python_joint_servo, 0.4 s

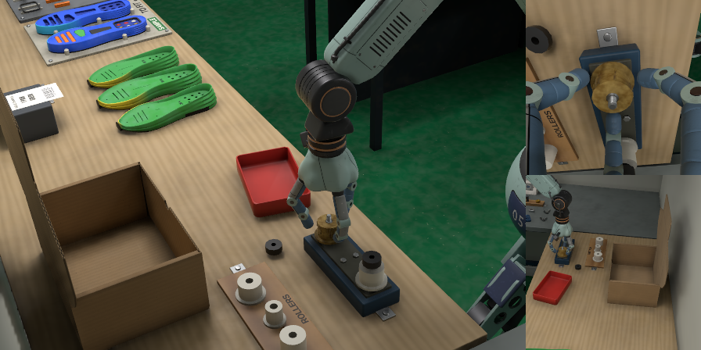R joints 6 21 103 2 47 -150, 461 -50 69, -1 0 -100, -80 60 1, 54, tips 0 -35 147, 30 17 147, -30 18 147. Torso joints 234. Camera 953 822 876, -33 -75 -57, -90 44 -7
arm.servo_j([0.106, 0.366, 1.799, 0.027, 0.819, -2.618])
arm.gripper.move(0.054)
arm.move_thumb(0.000, -0.035, 0.147)
arm.move_index(0.030, 0.017, 0.147)
arm.move_middle(-0.030, 0.018, 0.147)
torso.move(0.234)

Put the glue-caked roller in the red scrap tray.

arm.gripper.move(0.042)
arm.move_thumb(0.000, -0.028, 0.147)
arm.move_index(0.024, 0.014, 0.147)
arm.move_middle(-0.025, 0.014, 0.147)
